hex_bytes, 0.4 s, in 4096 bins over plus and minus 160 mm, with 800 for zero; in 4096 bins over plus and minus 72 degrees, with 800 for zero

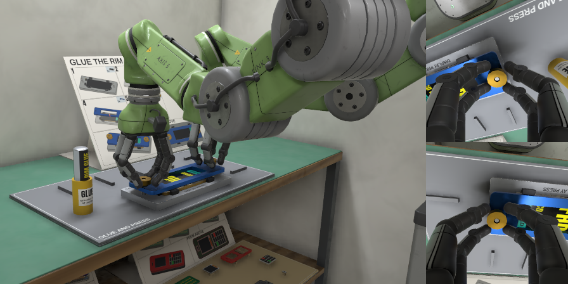R 4 284 977, 0 100 0, -55 0 -84, 18, tips 18 -17 147, 18 18 147, -18 16 146, -18 -17 147. L -124 282 823, 0 100 0, -89 0 -46, 18, tips 19 17 146, 18 -17 146, -18 -17 146, -18 17 146. Base. Camera 1192, 1 24 97, 100 -4 0

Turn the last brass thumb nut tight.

8067F77FD7FD802250DD38008008008008008008008008008008207F57F67F37FF8047FA272DB6800800800800800800800800800800800800800800800
